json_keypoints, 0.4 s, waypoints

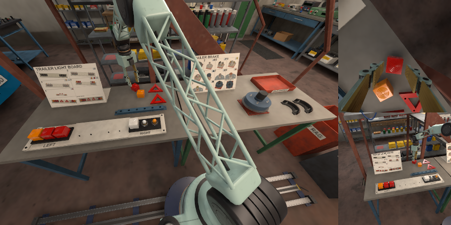R 928 382 87, 0 0 -100, 69 -72 0, 69. Base. Camera 55 198 675, 63 -9 -77, -15 -99 0
{"arm": {"points": [927.9, 382.4, 206.6, 897.7, 414.3, 86.4, 959.0, 350.0, 86.8]}, "base": [0.0, 0.0, 0.000]}

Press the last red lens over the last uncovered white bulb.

{"arm": {"points": [926.5, 383.4, 169.5, 896.3, 415.3, 49.3, 957.6, 350.9, 49.7]}, "base": [-0.1, 0.1, 0.000]}
